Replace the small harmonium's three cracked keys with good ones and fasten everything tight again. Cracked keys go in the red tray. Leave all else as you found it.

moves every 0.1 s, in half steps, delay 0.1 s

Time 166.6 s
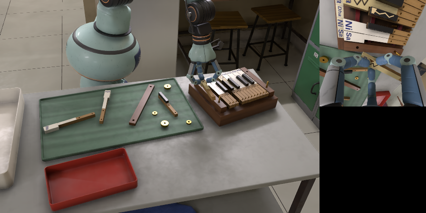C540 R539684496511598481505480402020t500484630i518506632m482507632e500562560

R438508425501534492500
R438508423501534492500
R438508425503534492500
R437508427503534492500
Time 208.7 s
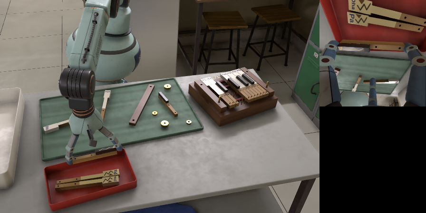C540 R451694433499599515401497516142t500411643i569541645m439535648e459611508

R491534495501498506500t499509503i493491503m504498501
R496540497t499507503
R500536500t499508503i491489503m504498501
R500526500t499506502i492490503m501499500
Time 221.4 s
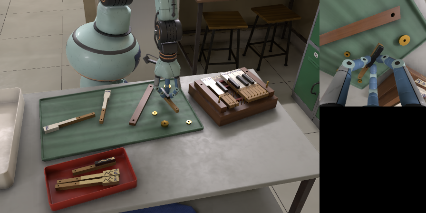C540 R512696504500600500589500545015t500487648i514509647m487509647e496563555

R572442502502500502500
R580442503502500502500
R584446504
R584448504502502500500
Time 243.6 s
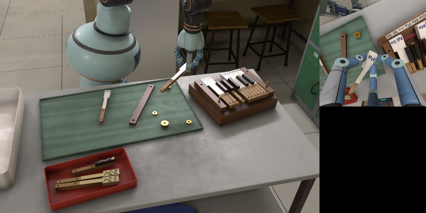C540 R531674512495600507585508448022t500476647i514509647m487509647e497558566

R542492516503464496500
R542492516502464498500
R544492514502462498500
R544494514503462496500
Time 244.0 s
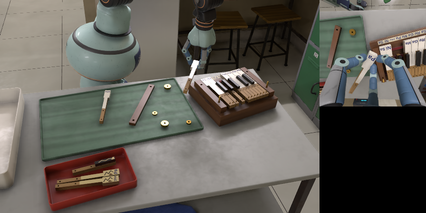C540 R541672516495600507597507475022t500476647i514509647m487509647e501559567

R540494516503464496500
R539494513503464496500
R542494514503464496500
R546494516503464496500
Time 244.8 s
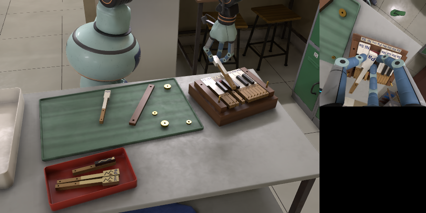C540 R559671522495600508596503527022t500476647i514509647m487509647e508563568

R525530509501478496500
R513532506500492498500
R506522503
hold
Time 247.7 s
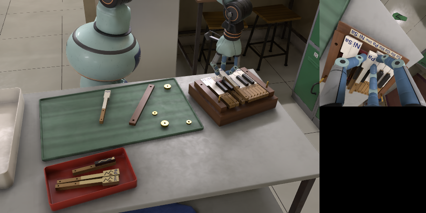C540 R565687524495600508591501542022t500476647i514509648m487509647e516570564

R502516502494502497500
R502514500
R502510500498502500500
R500504500
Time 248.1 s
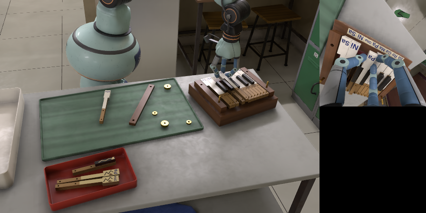C540 R565689524496600505591501541022t500475647i514509648m487509647e516571564

hold
hold
hold
Rt500487499i504502498m497502500
Rt500489498i507504499m495503500
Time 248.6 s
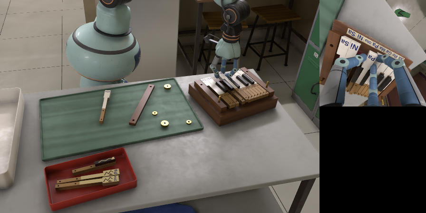C540 R565690524497600505591501541022t500475647i515508648m487509647e516571564

Rt500489498i507504499m494504501
Rt500495500i502502500m498501500
Rt500501501i498499500m499499500
Rt500503501i496498500m500497500
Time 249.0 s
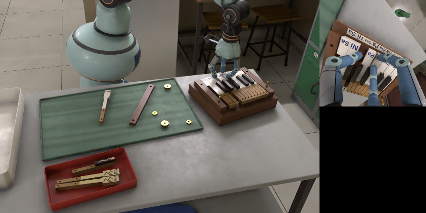C540 R565690524497600505591501541037t500463646i520511646m484512647e516571564

Rt500504501m501496501
Rm501496501
hold
Rm501499500
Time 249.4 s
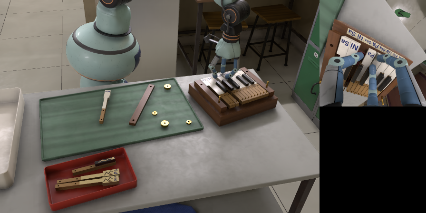C540 R565690524497600505591501541030t500467647i517510646m485508647e516571564

Rm501502499
Rm500505499
Rm499504499
R500498500t500502500i510506501m487506500
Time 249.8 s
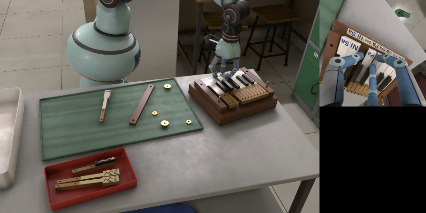C540 R565690524497600505591501541030t500467647i517510646m486510647e516571564

R500488500t500499499i513507500m485506500
R498476500m487506500
R488470498m489505501
R474472496500502500500t500499500m490503501
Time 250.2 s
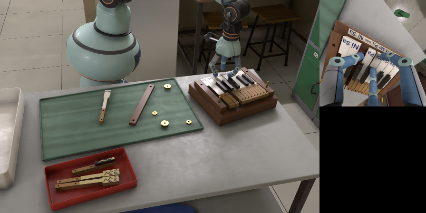C540 R565687524497600505591501541045t500467646i527515646m477515646e515569565

R450484493500506500500m491502501
R426498494498510500500m497500500
R406506491498512500500m502499500
R398508490498512500500
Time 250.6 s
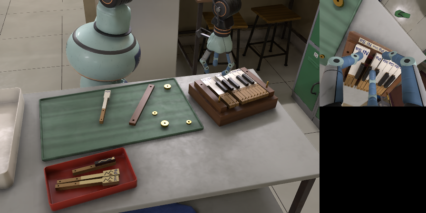C540 R552684523497600504593501536054t500466646i529517646m467518647e506562567

R394508490498512500500
R392510491500512502500
R394512492500512502500m501500500
R396514490498512502500
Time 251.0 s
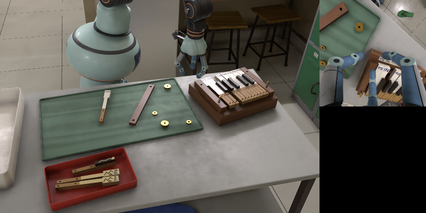C540 R528686521498600504596501527052t500466646i529517646m470517647e497557567

R394516490498512502500
R396516490498512500500
R396518490498512500500
R394520490498512502500
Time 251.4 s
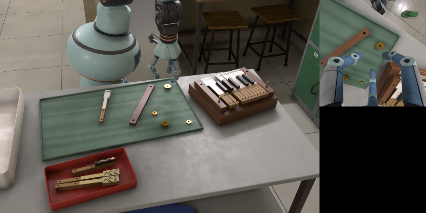C540 R505689519500600502598500517052t500466646i529517646m470517647e489555565

R394520490498512502500
R396518490498512502500
R392518491498512502500
R396518490498512502500
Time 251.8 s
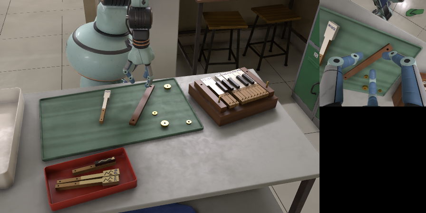C540 R481693516500600501600500508052t500466646i529517646m470517647e481555559

R405518489500512502500
R414516492500510500500
R436512493498506500500
R456508496498506502500
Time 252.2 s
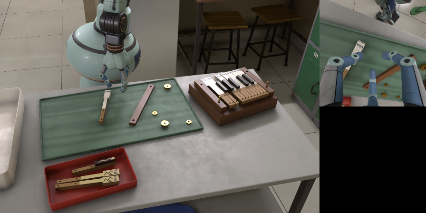C540 R463696515501600501600499501052t500466646i529517646m470517647e474556553

R478504499
R494502499
hold
hold
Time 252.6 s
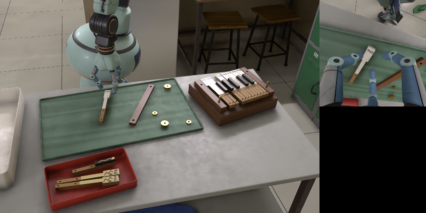C540 R457698514500600500600500498052t500466646i529517646m470517647e471557551

Rt500497500i496498501m504498500
Rm504498501
Rt500497500
Ri496498501m504498501
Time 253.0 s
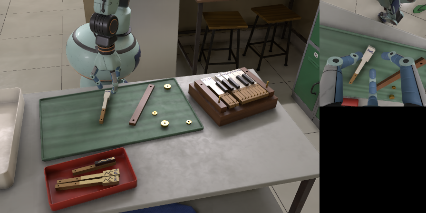C540 R457698514500600500600500498050t500464646i527515647m473516647e471557551

Ri496498501
Rm504498501
Ri496498500m504498500
Ri495497500m505497500
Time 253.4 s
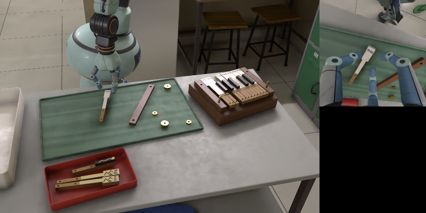C540 R457698514500600500600500498044t500462646i523513648m477514648e471557551

Ri495497499m505497499
Ri495497499m505497499
Ri494497499m506497499
Rm505497499
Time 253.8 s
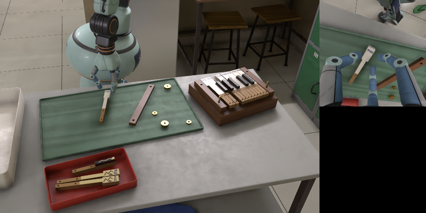C540 R457698514500600500600500498037t500462646i518510647m482511648e471557551

R500502500
R500516500
R500530502
R500530502
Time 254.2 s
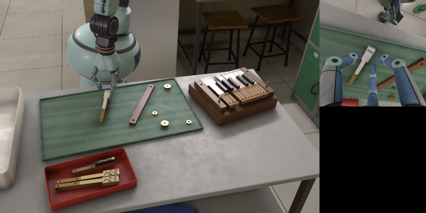C540 R457700514500600500600500498030t500463646i514508647m487508647e471559548

R500524500
R500518500
R500514500
hold
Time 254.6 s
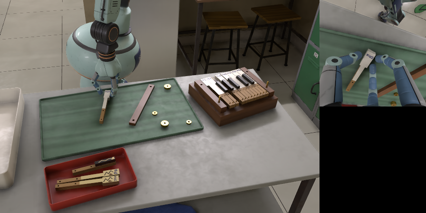C540 R457705514500600500600500498030t500463646i513508647m487508647e470561545

hold
hold
Rt500510500
Rt500513500
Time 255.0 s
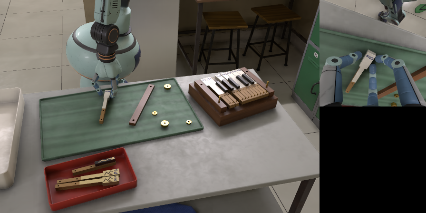C540 R457706514500600500600500498028t500464646i513508647m487508647e470562544

hold
hold
Rt500506500i500499500
Rt500507499i500497499m500498500
Rt500509499i500496499
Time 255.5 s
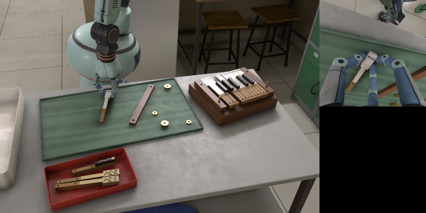C540 R457706514500600500600500498023t500474647i513509647m487509647e470562544

Rt500509498i500495498m499496500
Rt500509497i500494498m500495499
Rt500509495i499492497m500494498
hold
hold
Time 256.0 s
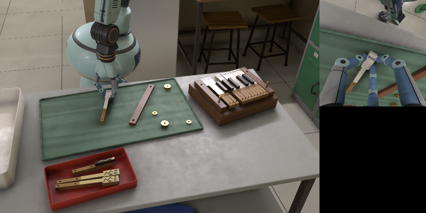C540 R457706514500600500600500498022t500475647i514509646m487509647e470562544

R500492500
R500482500
R502470500
R506460501
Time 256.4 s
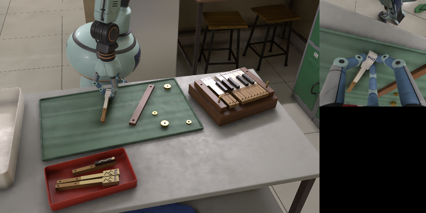C540 R457704514500600500600500498022t500475647i514508646m487508646e470560546

R522448503502498500500
R544440504502494500500
R572448504502490500500
R590464506502488500500
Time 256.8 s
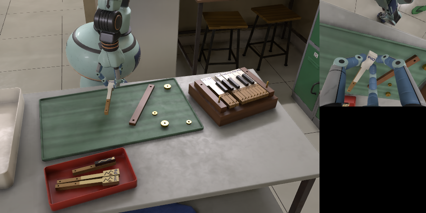C540 R464691515500600500600500501022t500475647i514508646m487508646e475553560

R598472505504486501500
R598472505504486501500
R600472508502486500500
R598472507502486500500
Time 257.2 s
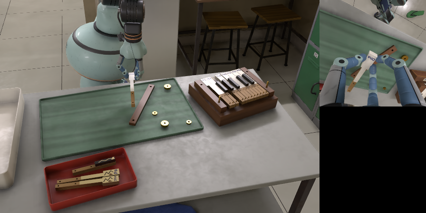C540 R483685516498600502599502510022t500475647i514508646m487508646e481552566

R600472506504486499500
R598474505504488499500
R600472506502488498500
R600472506502486498500
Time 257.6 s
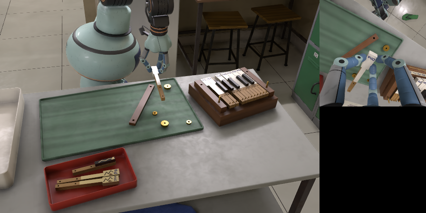C540 R504679518497600504598502520022t500475647i514508646m487508646e487552571

R600472506504486499500
R598474505504486499500
R600476506504486499500
R598480507504486499500
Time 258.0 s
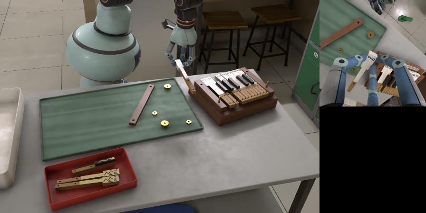C540 R529672519496600506595502532022t500475647i514508646m487508646e495555572

R600490508502486498500
R600498506502486498500
R590512506504488499500
R574524504502490498500
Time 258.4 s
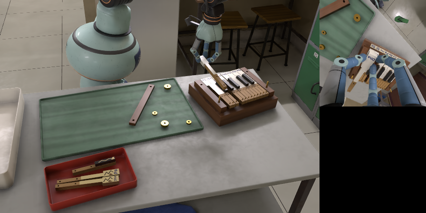C540 R548670521495600507591502541022t500475647i514508646m487508646e502559569

R544532502500494498500
R520532501
R506520501
hold
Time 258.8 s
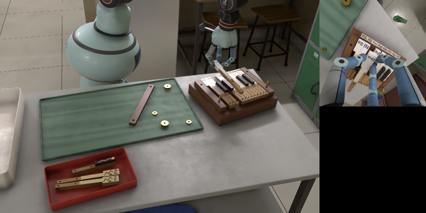C540 R559677521495600508589501545022t500475647i514508646m487508646e510565566

R500500500
hold
hold
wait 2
R500510500
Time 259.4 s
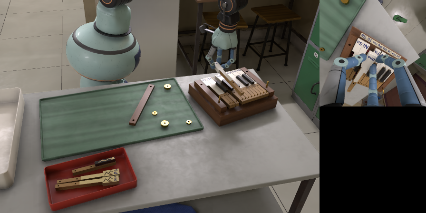C540 R560677521495600508589500545022t500475647i514508646m487508646e510565566

R500520500498500500500
R500522500496500501500
R500520500
R502512500
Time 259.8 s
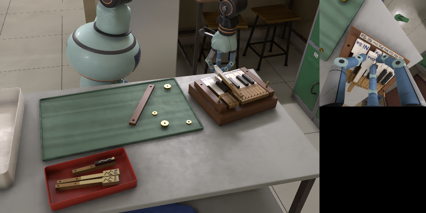C540 R560681521495600507589502545022t500475647i514508646m487508646e511566565

hold
R500500500
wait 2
R500508500
R500514500
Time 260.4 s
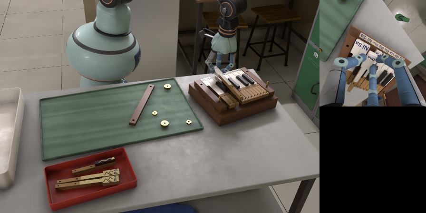C540 R560682521495600506589502545022t500475647i514508646m487508646e512567565

R500516500
R500514500
hold
hold
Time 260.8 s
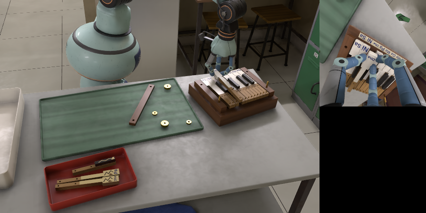C540 R560686521495600506589502545022t500475647i514508646m487508646e513568564

hold
hold
hold
R500508502496500499500
R499516504494500497500
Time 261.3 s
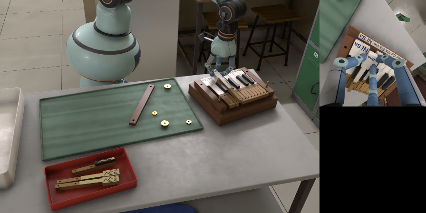C540 R560686522495600505589502545022t500475647i514508646m487508646e513568564

R499518504494500497500
R498514500
R498508500
R500504500
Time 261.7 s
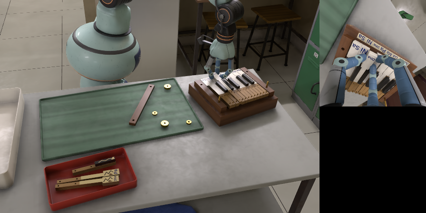C540 R559689522496600503589502545022t500475647i514508646m487508646e514569564

hold
hold
Rt500491500i504502500m496503500
Rt500487499i507504500m493504500
Rt500487498i507504499m493504499
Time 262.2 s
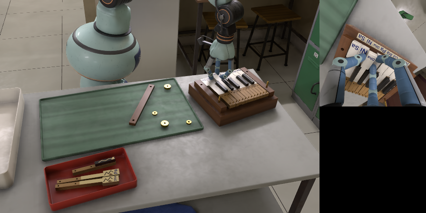C540 R560690522496600503589502545030t500468646i516509646m484510646e514569564

Rt500494499i504503500m496502500
Rt500502501i499500501m501499501
Rt500505501i497498501
Rt500505501i497498501m503498501
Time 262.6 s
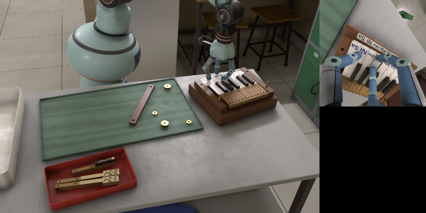C540 R560690522496600503589502545038t500463646i519511646m481511646e514569564

Rm503498500
Rt500502500m503497499
Rm503497499
Rm500499500
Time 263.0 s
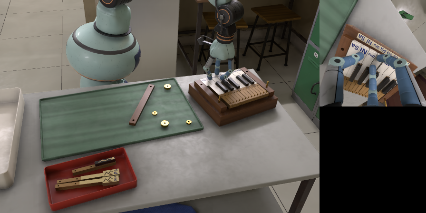C540 R560690522496600503589502545030t500468646i517510647m485508646e514569564

Rm499501500
R500498500
R500490500
R500480500
R505472497498500498500
